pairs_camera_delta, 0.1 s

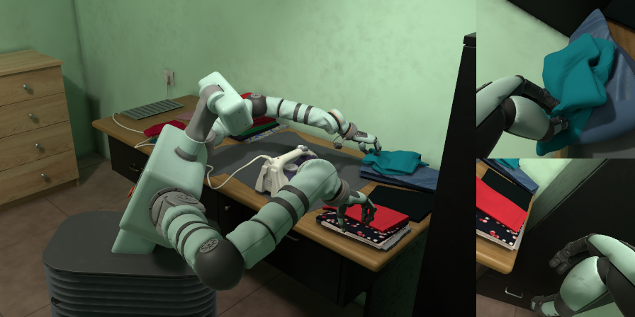R 276 154 1135, 16 86 48, 90 -33 29, 44, tips 13 11 104, 18 68 105, 3 68 105. L 483 -11 1734, 36 75 55, -93 22 30, 1, tips 14 -37 103, 18 -51 105, 8 -51 106. Camera 788, -1 -91 -42

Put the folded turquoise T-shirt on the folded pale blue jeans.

R: position x=+0 y=+0 z=+0 grip=+1 thumb thumb_x=+0 thumb_y=+0 thumb_z=+0 index index_x=+0 index_y=+0 index_z=+0 middle middle_x=+0 middle_y=+0 middle_z=+0 | L: position x=+0 y=+1 z=+1 rotation rx=+0.1 ry=-0.1 rz=+0.1 grip=-1 thumb thumb_x=+3 thumb_y=-23 thumb_z=-16 index index_x=-2 index_y=+18 index_z=-9 middle middle_x=-4 middle_y=+10 middle_z=-6
